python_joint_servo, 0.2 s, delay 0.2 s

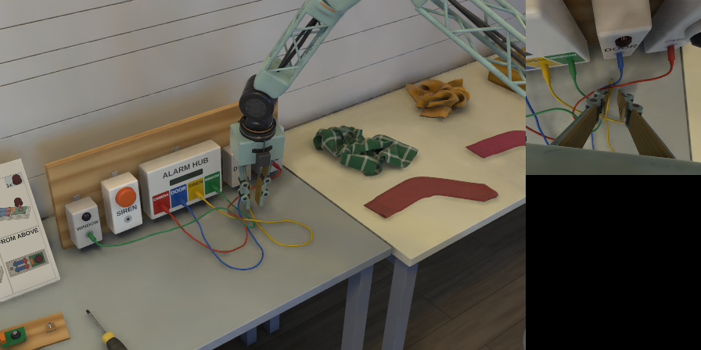R joints 63 54 95 -17 25 58, 385 -796 42, -6 -16 -99, -96 29 1, 23. Torso joints 203. Camera 1257 413 1127, -50 -66 -56, -80 59 1
arm.servo_j([1.104, 0.943, 1.660, -0.289, 0.440, 1.018])
arm.gripper.move(0.023)
torso.move(0.203)

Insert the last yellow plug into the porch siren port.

arm.servo_j([1.101, 0.958, 1.644, -0.291, 0.431, 1.023])
